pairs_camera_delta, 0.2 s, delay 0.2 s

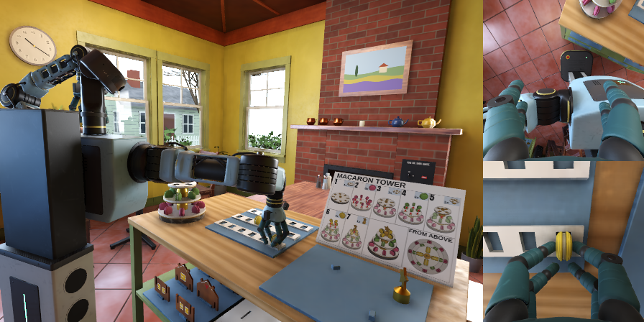R 113 290 926, -3 99 14, 75 12 -65, 19, tips 19 -17 131, 19 18 131, -19 14 130, -19 -14 130. L -565 -154 936, -3 99 14, 94 8 -34, 112, tips 19 66 131, 19 -66 131, -19 -66 131, -19 66 131. Base. Camera 451, 3 -99 -14

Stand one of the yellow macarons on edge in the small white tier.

R: position x=-26 y=-56 z=+13 rotation rx=+0.2 ry=-4.4 rz=-0.6 grip=-16 thumb thumb_x=+0 thumb_y=+6 thumb_z=-2 index index_x=+0 index_y=-9 index_z=-3 middle middle_x=+0 middle_y=-6 middle_z=-2 ring ring_x=+0 ring_y=+6 ring_z=-2 | L: position x=+0 y=+0 z=+0 | base forward=+0 left=+0 turn_left=+0.0
